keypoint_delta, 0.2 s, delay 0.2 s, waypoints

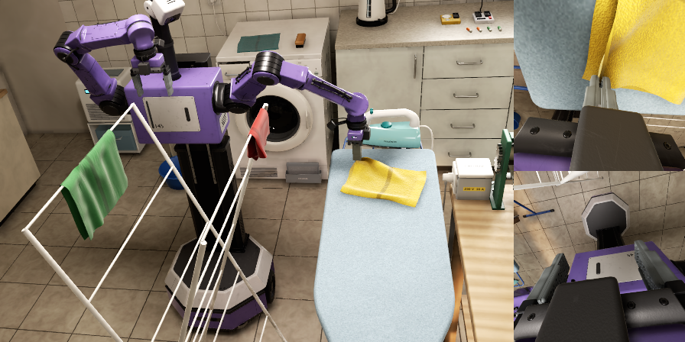R -425 749 1626, 0 100 0, -98 0 18, 94. L 232 1096 1647, 0 100 0, -30 0 -95, 3. Camera 2028, -7 56 83, 99 12 0

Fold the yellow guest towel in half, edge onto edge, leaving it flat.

R500500500 L503511517501501504499500495
